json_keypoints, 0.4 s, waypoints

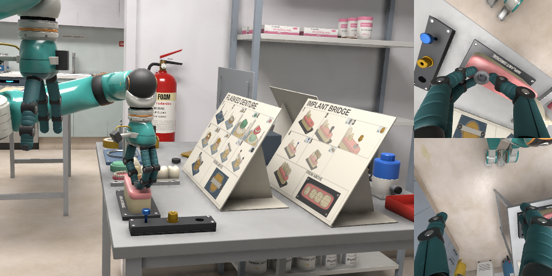R 323 -184 256, 0 0 -100, 0 100 0, 126, tips 0 -75 146, 12 74 147, -12 74 147. L 467 156 82, 0 0 -100, -64 77 0, 20, tips 0 18 145, 12 -18 146, -12 -18 146. Base. Camera 527 -964 398, 9 98 -18, 100 -8 5
{"right": {"points": [322.8, -184.3, 376.2, 323.0, -257.4, 256.2, 323.0, -111.3, 256.2], "thumb": [0.0, -74.9, 145.6], "index": [11.5, 73.6, 146.7], "middle": [-11.5, 73.6, 146.7]}, "left": {"points": [466.4, 156.1, 202.4, 453.9, 171.6, 82.4, 479.2, 140.9, 82.4], "thumb": [0.0, 18.4, 145.1], "index": [11.5, -18.4, 146.2], "middle": [-11.5, -18.5, 146.4]}, "base": [0.0, 0.0, 0.000]}

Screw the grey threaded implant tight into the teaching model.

{"right": {"points": [322.9, -184.3, 376.1, 323.1, -257.4, 256.2, 323.0, -111.3, 256.1]}, "left": {"points": [465.8, 154.5, 202.6, 442.7, 160.3, 82.6, 488.9, 149.2, 82.6], "thumb": [0.0, 22.2, 145.2], "index": [11.5, -22.1, 146.3], "middle": [-11.5, -21.9, 146.5]}, "base": [-0.1, 0.1, 0.000]}
